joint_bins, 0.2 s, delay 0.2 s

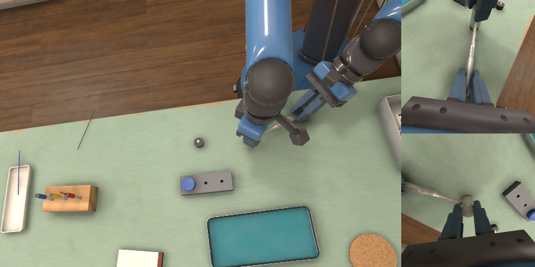R joints -30 32 48 -7 -76 120, 567 33 908, 12 -7 -99, 99 2 12, 23. L joints -11 -16 90 24 -31 147, 450 96 871, 64 -34 -69, -48 -88 -1, 14. Torso joints 845. Camera 762 140 1572, -20 -30 -93, -53 84 -16

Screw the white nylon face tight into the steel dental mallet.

128 128 128 128 128 128 96 128 128 128 128 128 128 0 128
